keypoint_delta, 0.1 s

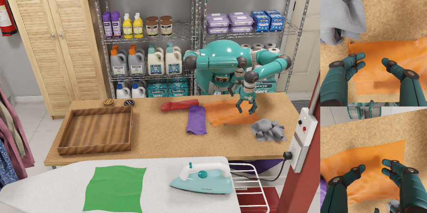R 445 1029 1537, -1 100 0, 100 1 -9, 37, tips 0 -27 145, 12 27 147, -12 26 146. L 458 1031 1357, 0 100 0, -100 0 9, 37, tips 0 27 145, 12 -27 147, -12 -27 147. Base. Camera 1102, -3 58 81, 100 5 0

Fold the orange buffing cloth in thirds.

R520500501495500500504500500t500500500i500500500m500500500 L520500501504500499495500501t500500500i500500500m500500500 B501485499
